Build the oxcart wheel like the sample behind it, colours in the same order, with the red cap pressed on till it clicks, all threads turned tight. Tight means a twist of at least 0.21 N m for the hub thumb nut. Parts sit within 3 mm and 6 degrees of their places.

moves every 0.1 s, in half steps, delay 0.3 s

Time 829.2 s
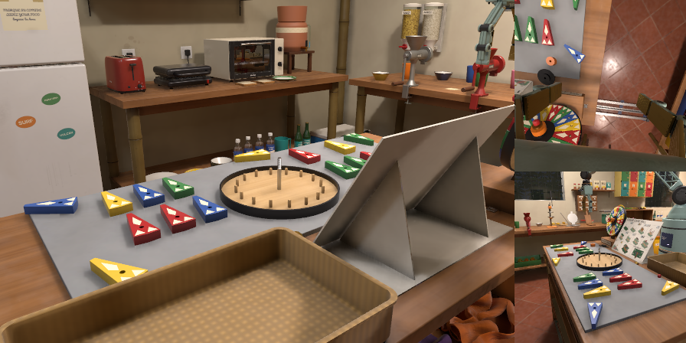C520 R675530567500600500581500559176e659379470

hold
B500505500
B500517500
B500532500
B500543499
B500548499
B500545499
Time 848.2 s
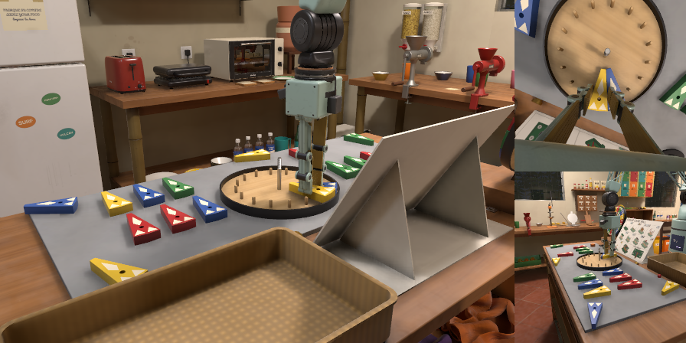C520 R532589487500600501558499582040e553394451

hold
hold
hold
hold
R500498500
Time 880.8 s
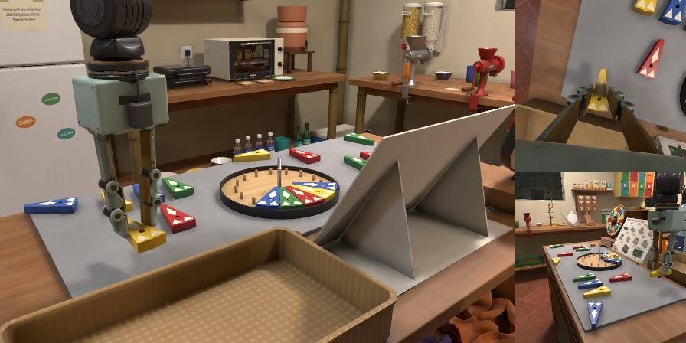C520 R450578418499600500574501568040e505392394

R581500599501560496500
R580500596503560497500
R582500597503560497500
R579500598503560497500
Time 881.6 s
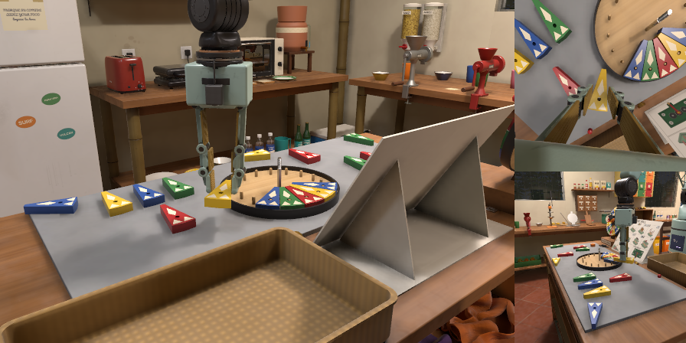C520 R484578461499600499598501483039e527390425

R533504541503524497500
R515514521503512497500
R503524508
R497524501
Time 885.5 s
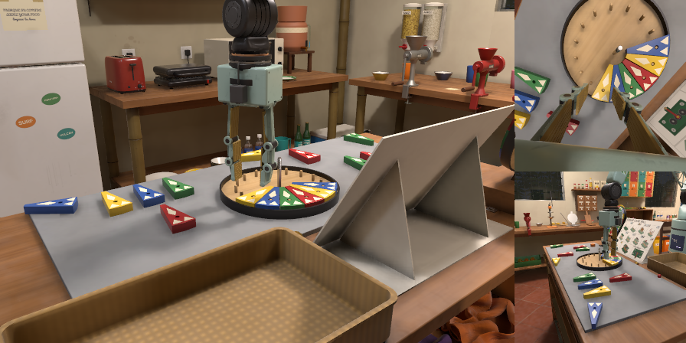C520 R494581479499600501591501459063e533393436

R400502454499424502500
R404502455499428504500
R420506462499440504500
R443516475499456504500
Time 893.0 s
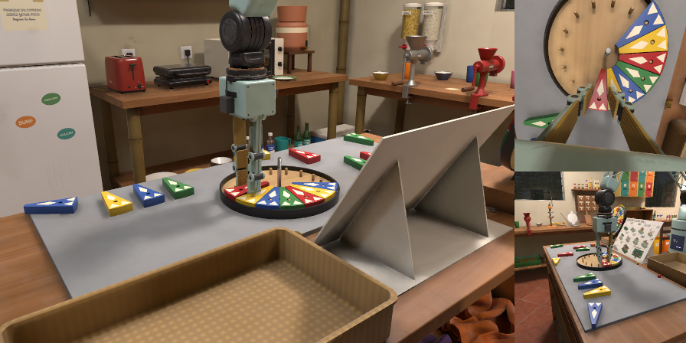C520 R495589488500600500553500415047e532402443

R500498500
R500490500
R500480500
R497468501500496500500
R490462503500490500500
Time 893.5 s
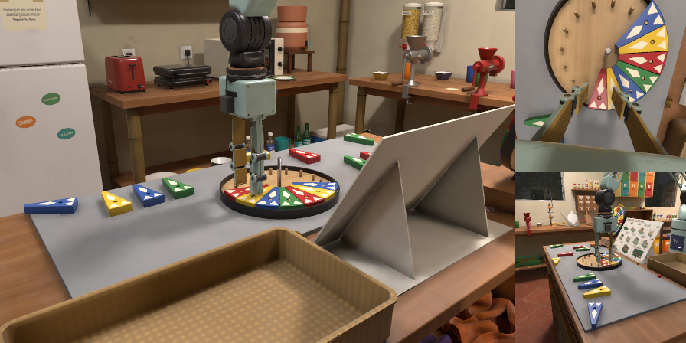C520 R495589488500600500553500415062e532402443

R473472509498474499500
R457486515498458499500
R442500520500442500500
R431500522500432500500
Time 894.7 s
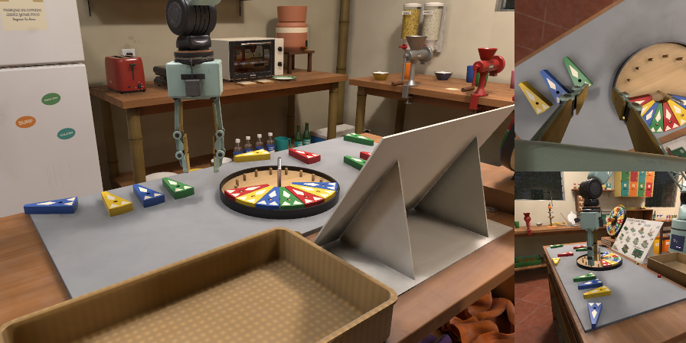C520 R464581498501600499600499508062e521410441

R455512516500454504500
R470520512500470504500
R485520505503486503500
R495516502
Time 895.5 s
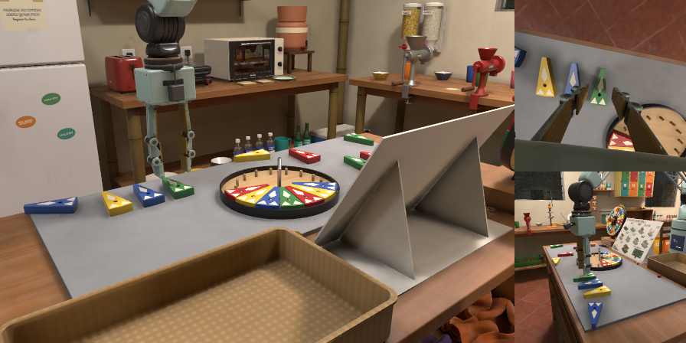C520 R447585504500600500578500563062e512424443

hold
hold
R500502500
R500508500
R500516500
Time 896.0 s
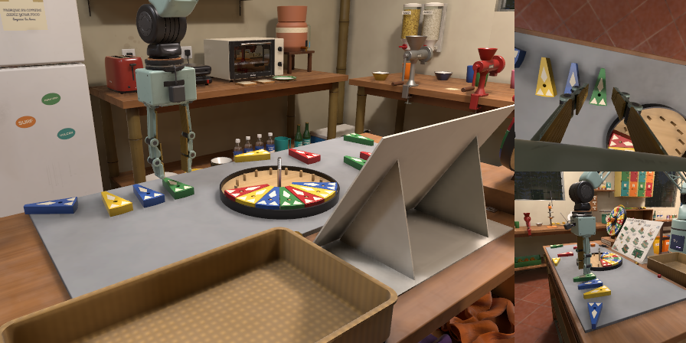C520 R447585504500600500578500562062e512424442

R500524500
R500528500
R500528500
R500520500
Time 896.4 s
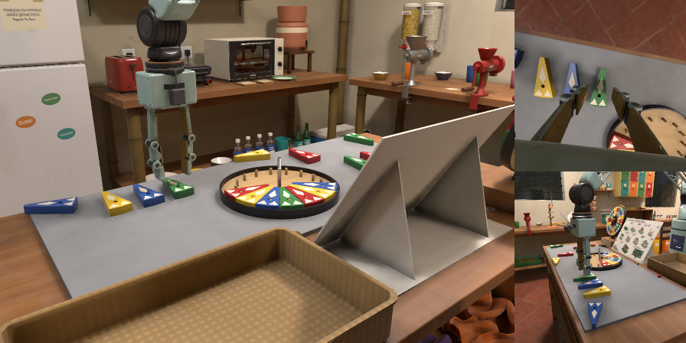C520 R447588504500600500578500562062e512425443

R500510500
hold
R500500500500500500466
hold
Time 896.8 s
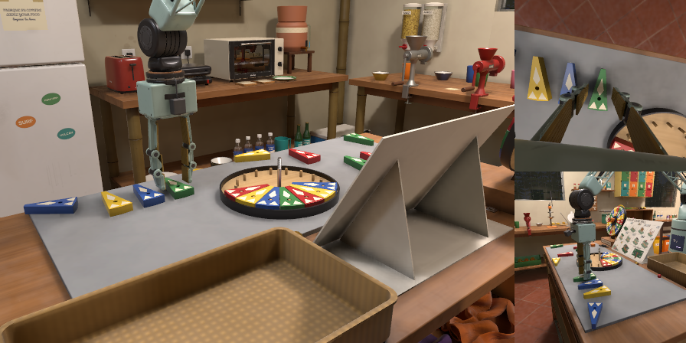C520 R447593504500600500578500562062e510429444

hold
hold
hold
hold
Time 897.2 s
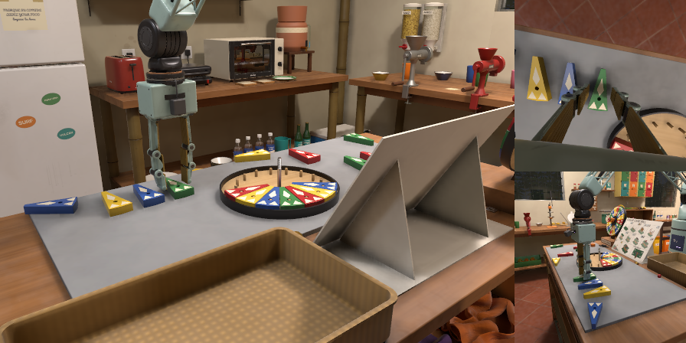C520 R447593504500600500578500562051e510429444

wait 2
R500492500
R500482500
R503458499500504500500
R509440499500512500500
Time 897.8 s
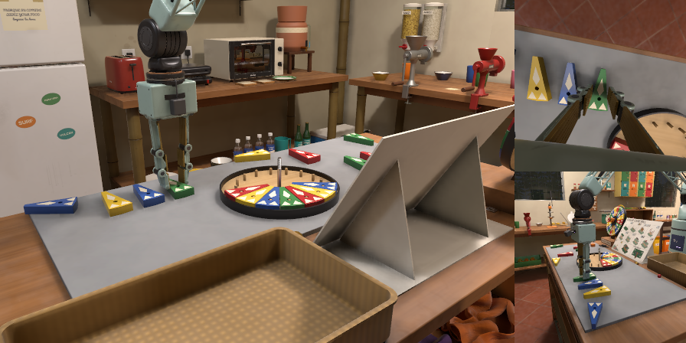C520 R447593504500600500578500562040e510429444

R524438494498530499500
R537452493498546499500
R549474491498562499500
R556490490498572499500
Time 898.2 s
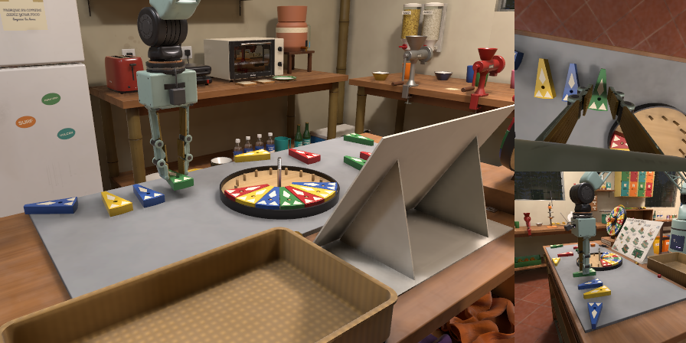C520 R447585504499600501581500559040e513422442

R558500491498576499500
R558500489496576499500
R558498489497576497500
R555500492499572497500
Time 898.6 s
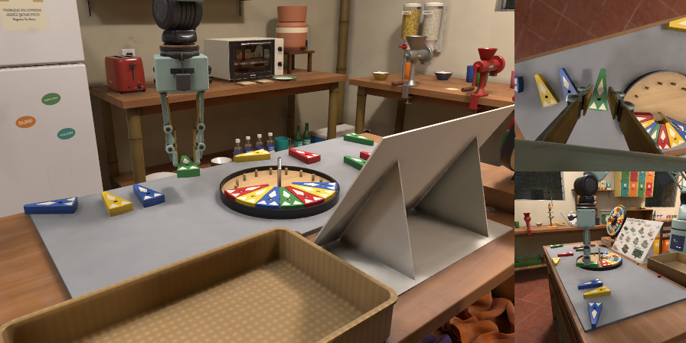C520 R457578502499600501598501518040e519412441

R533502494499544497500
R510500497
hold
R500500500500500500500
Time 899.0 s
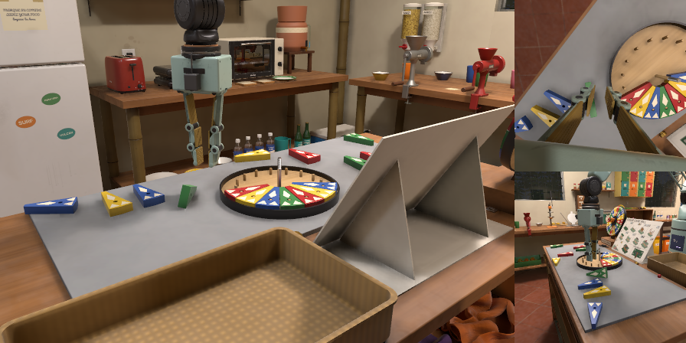C520 R470578500499600501592501462028e525406441

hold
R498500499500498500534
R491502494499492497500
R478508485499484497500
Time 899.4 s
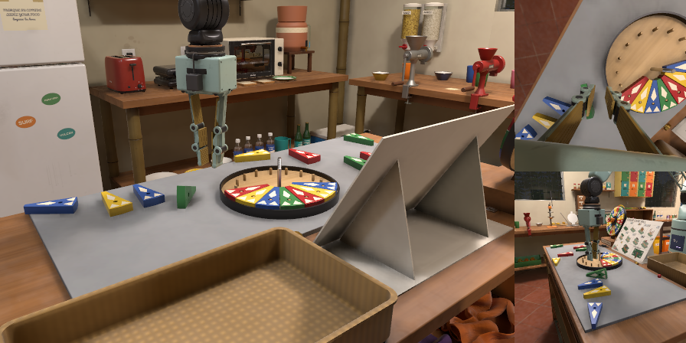C520 R471578500499600501590501456028e526406441

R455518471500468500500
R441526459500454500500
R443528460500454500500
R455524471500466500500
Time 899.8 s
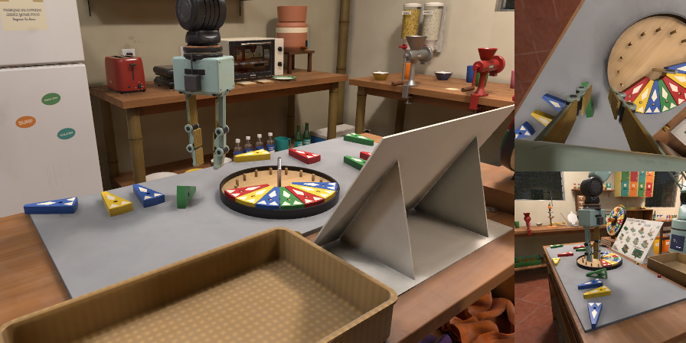C520 R469579498500600500592500461053e524407441

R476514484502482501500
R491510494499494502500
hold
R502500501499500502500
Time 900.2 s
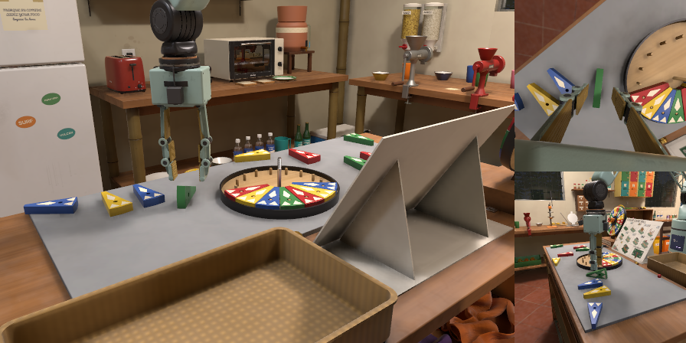C520 R457584490501600500600499492062e515412437

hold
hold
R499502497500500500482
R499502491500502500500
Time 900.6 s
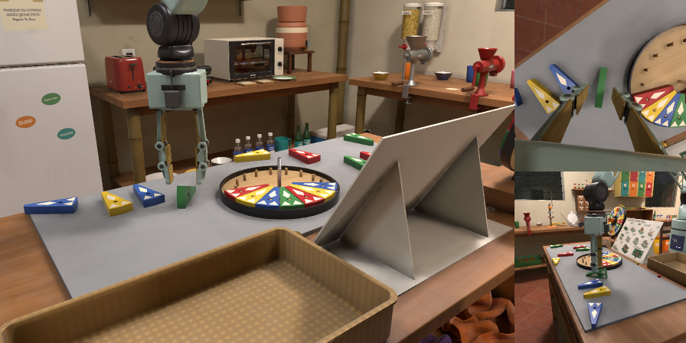C520 R456585490500600500600500495062e515413437

R499504480
R498508473500504500500
R498512473
R498514478500502500500
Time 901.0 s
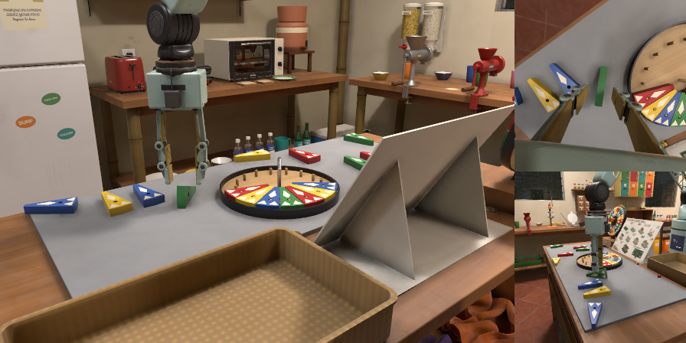C520 R456585489500600500600500494062e514413436

R499512487
hold
hold
R502500501500500500468
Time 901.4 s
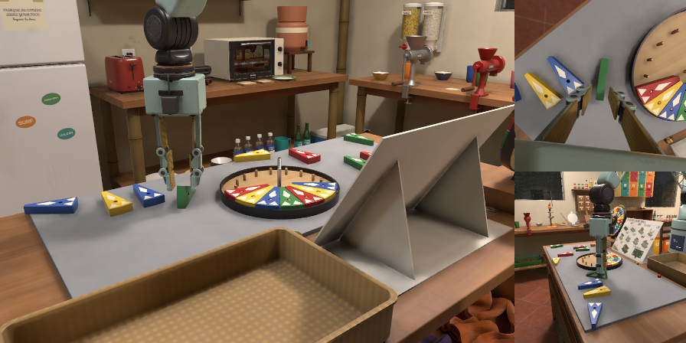C520 R456588483500600500600500492044e513412434

hold
hold
hold
hold
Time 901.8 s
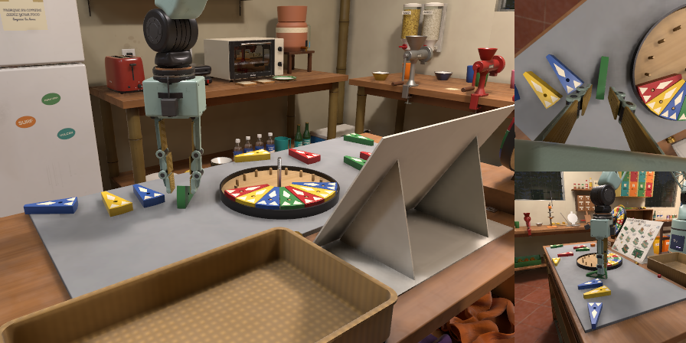C520 R456588483500600500600500492044e513412434

hold
hold
hold
R499494502497498501490
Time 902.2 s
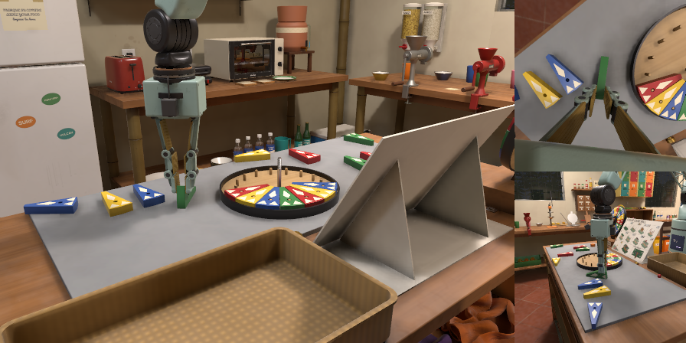C520 R456588483500600500600500492019e513412434

R500486504496494505500
R500474511489486511500
R502464518482478519500
R502470522480474524500
R501484524479474526500
R499494523480474529500
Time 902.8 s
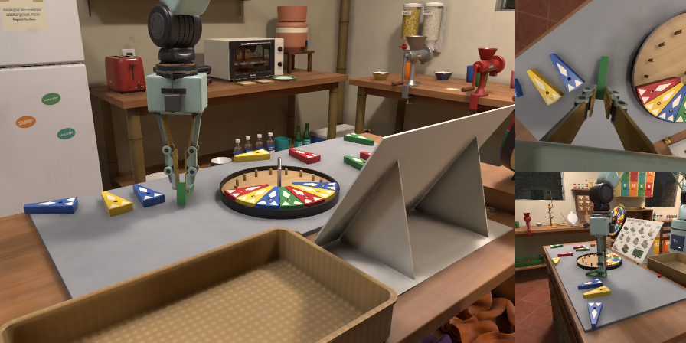C520 R456586484497600497600503497019e515411435

R501496524481472531500
R502496527481470536500
R502504529480470539500
R501510530480468544500
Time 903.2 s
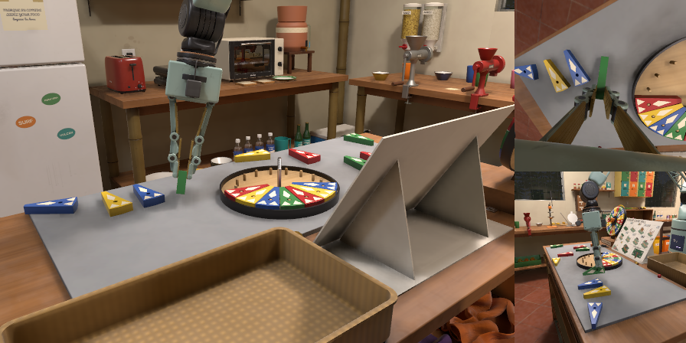C520 R456581488482597481597521515019e524412446

R500518532483468549500
R501530535484470552500
R502538533485472554500
R502542529487476549500
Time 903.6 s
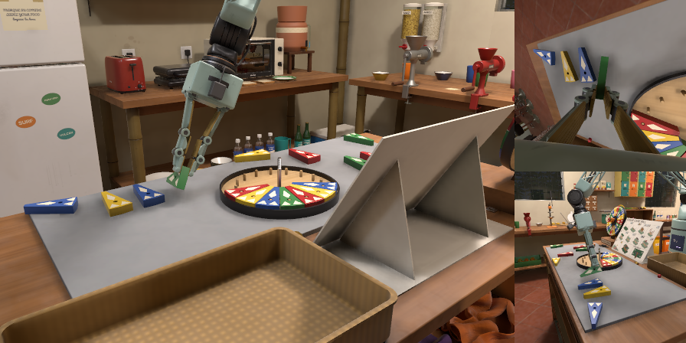C520 R457582494465586463582547533019e533423460

R502536522490484541500
R501526513495492528500
R501514507499498514500
R500504500500500504500
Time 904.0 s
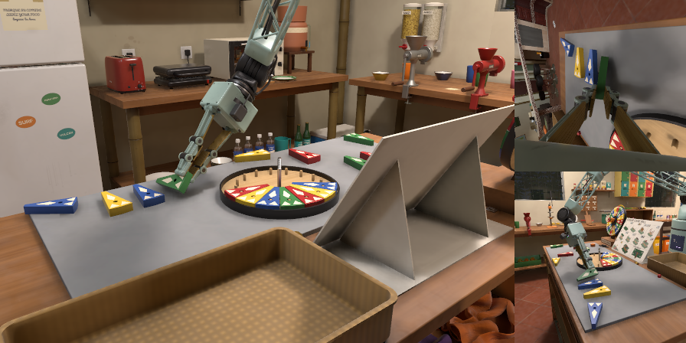C520 R457589501449566445552575542019e541447477

hold
R500500500
hold
R500502500500500500510
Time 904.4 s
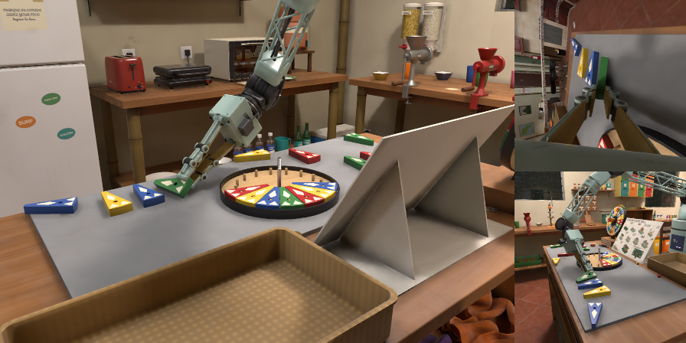C520 R457592503443557441539582541019e543458482

hold
hold
R500500500
hold
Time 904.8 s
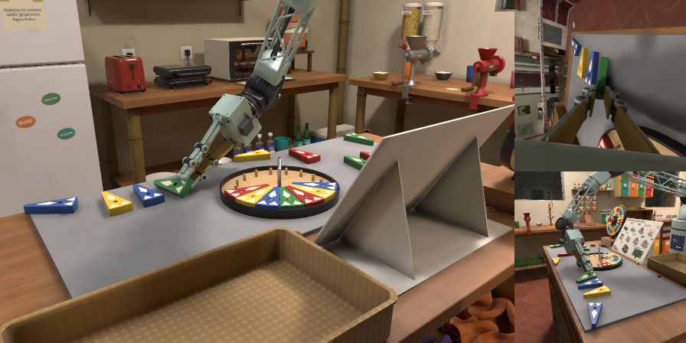C520 R457592503443557441539582542019e543457482

hold
hold
R501500503
R505498504
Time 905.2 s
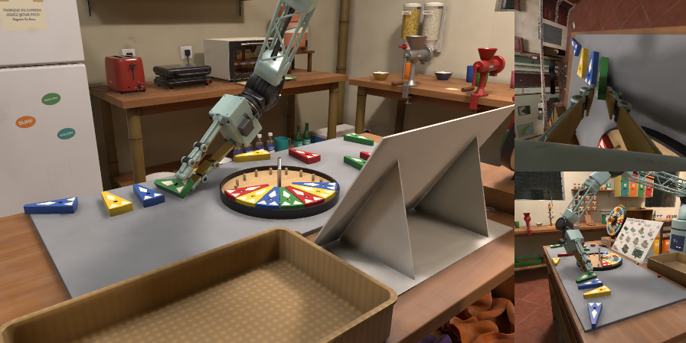C520 R457592503443557441539582542030e543457482

R509498510
R516496515
R522494522
R523492524
R521492523
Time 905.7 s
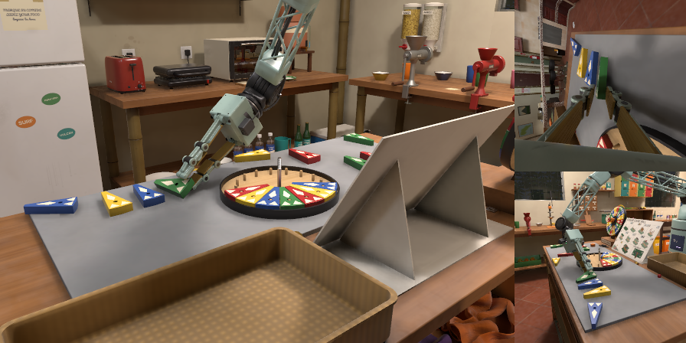C520 R458592504443558441540582542030e544457482

R517494517
R511496511
R506500507
hold
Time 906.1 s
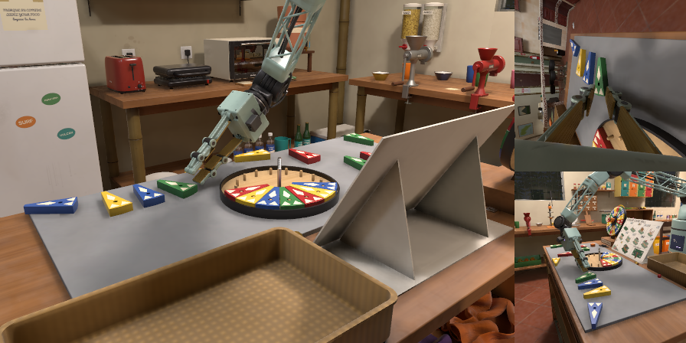C520 R463591509443558441540582542030e548458484

hold
hold
R498494499501500498500
R496486499503500497533
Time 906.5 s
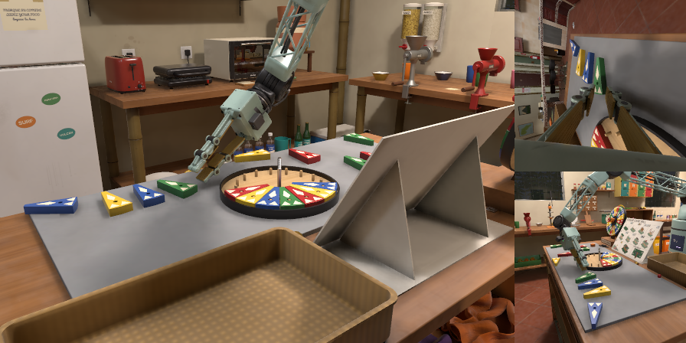C520 R464590510443557441540582542030e549458485

R491476496512498492500
R484472496521496485500
R475480492530494478500
R471492491537494472500
R470500490540492469500
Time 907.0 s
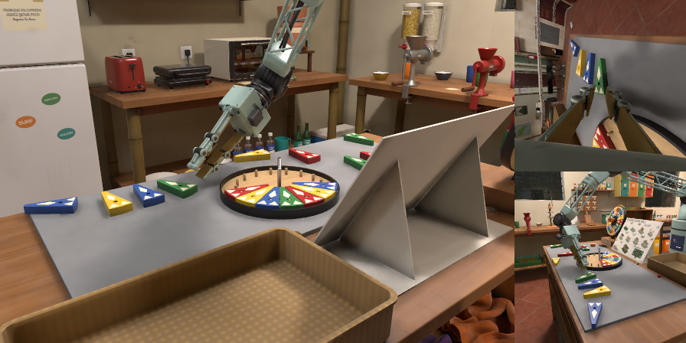C520 R463588510445561443541579545031e548453483

R470500490541490467500
R468500489539490466500
R468500489539492466500
R470500490540492464500
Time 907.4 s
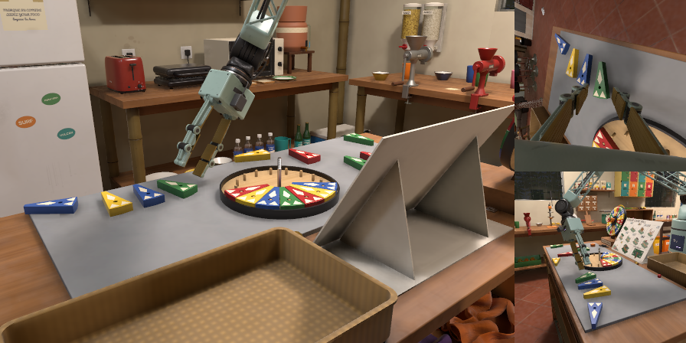C520 R458585508459581458551558563063e538436471

R469500492539490466500
R473500493533492470500
R478500496527494476500
R486498497517496485500
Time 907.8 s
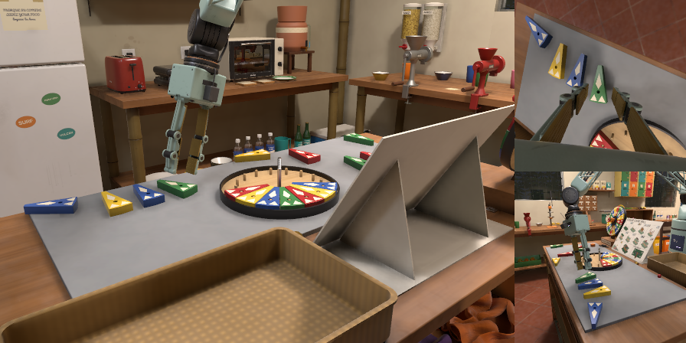C520 R452585506482596480556527578063e524426455

R493500497510498491500
hold
R498502499
hold
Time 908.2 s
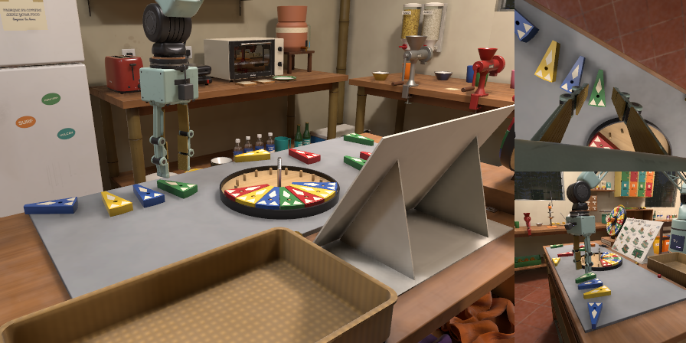C520 R447585505498600498555503584063e513424444

hold
R501500496
R502502494500498500500
R503512493500496500500
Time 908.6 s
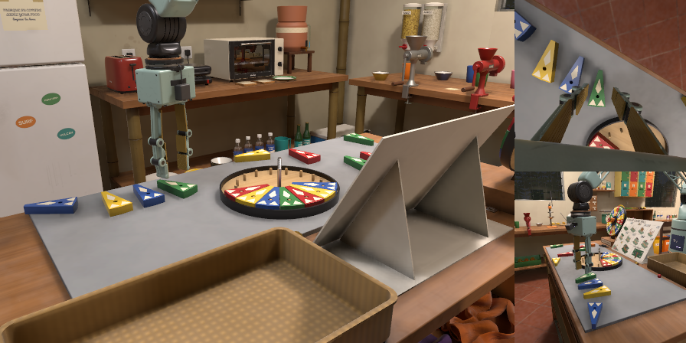C520 R446585505500600500554500584063e512425443

R501522492500496500500
R500528496
R501530498
R500526500
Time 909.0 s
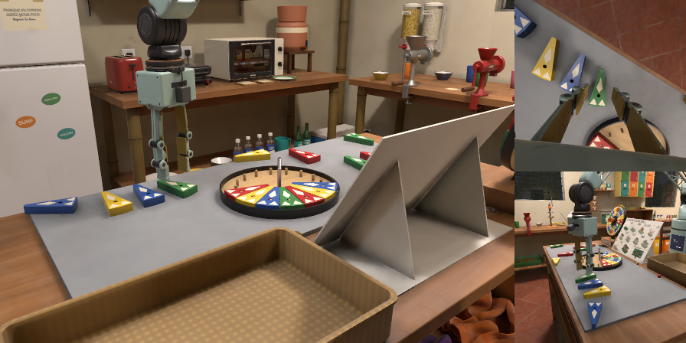C520 R447587504500600500553500585063e512424443

R500516500
hold
hold
hold
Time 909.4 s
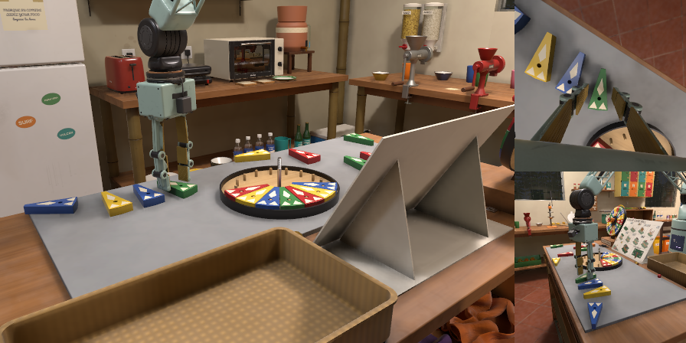C520 R447593503500600500552500585063e510428444

R500500500500500500466
hold
hold
hold
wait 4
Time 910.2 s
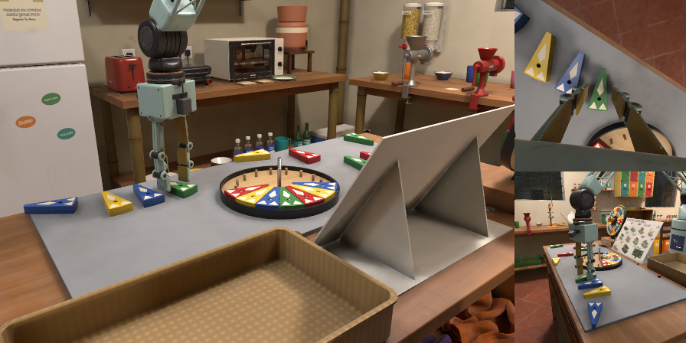C520 R447593503500600500552500585061e510428444

hold
hold
R500492500
R500480500
R504456500500504500500
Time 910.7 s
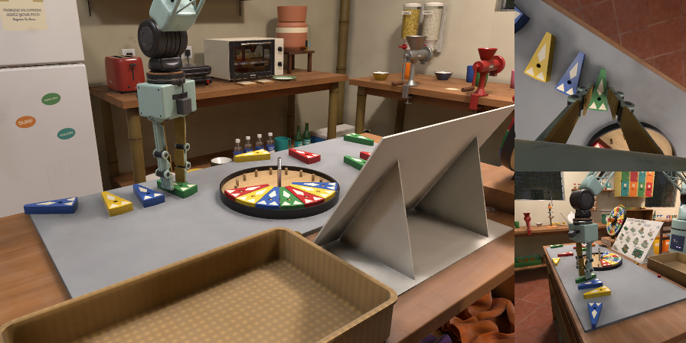C520 R447593503500600500552500585040e510428444

R510438497500514500500
R521438496500530500500
R530452495498548499500
R542476493496564499500
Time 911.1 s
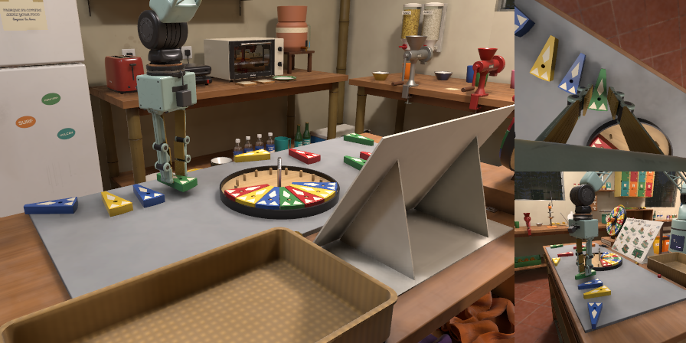C520 R447587503500600501555500584040e511425443

R549492491498574499500
R551500492498576499500
R551498492499576497500
R551500492499578497500
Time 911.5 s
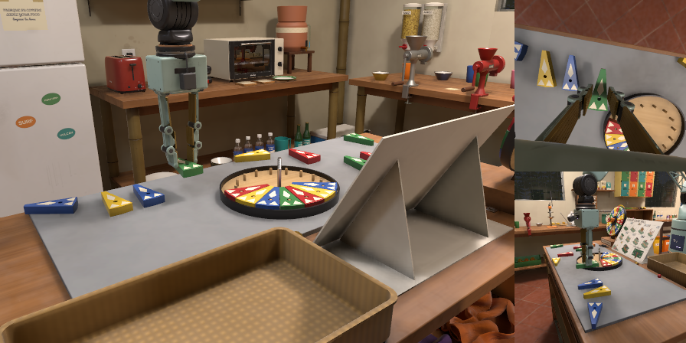C520 R455578502499600500583500555040e517414441

R549500490499578497500
R551498492498578499500
R551500492498578499500
R551500492498576499500
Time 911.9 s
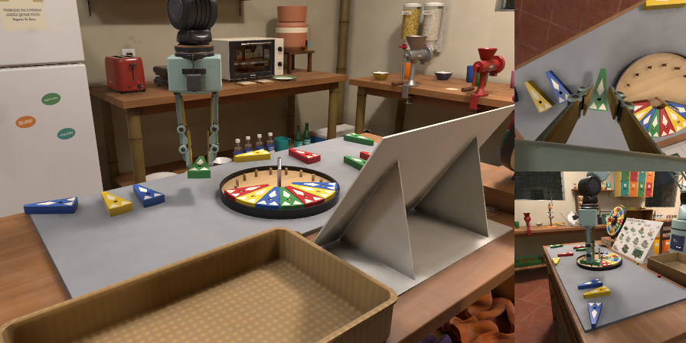C520 R466578500499600501600501499040e522409441

R549500491499576497500
R551500492499578497500
R551500492498578499500
R547498491498574499500
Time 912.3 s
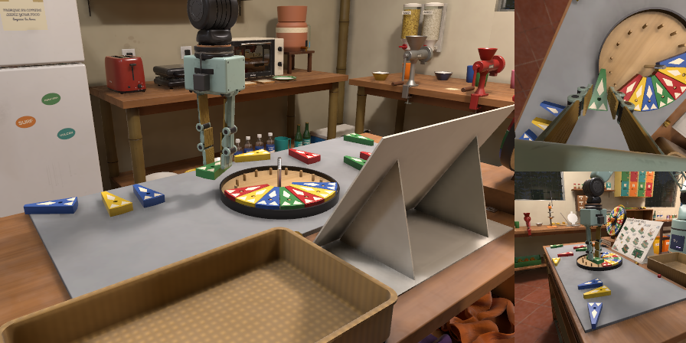C520 R477578498499600501583501444040e528404441

R542498491498568499500
R533502494499552497500
R523504496499534497500
R512512498499516497500
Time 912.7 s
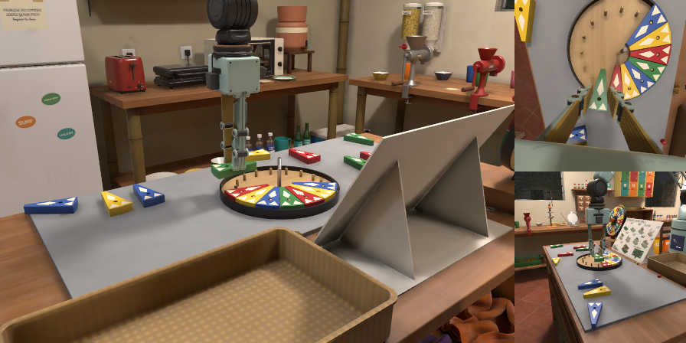C520 R487578497499600501538501408040e533399442

R504522500
R500524500500500500500
R498518499
hold
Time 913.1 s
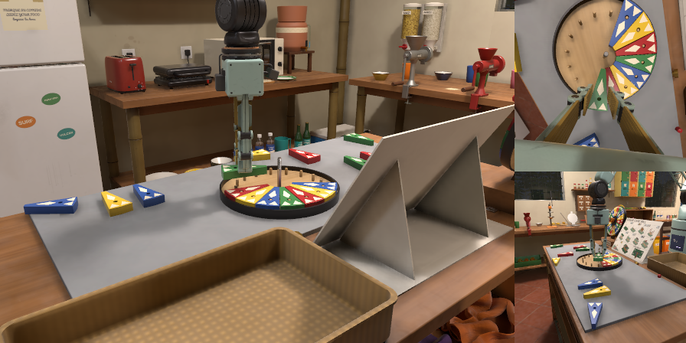C520 R492580496500600500517500401040e535398443

R500502500
hold
hold
R500502500
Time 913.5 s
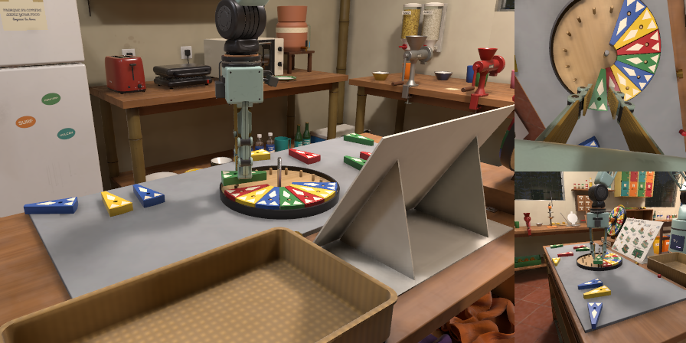C520 R492583496500600500517500401040e534401444

R500504500
R498508499
R498512499
R500514500
R500516500
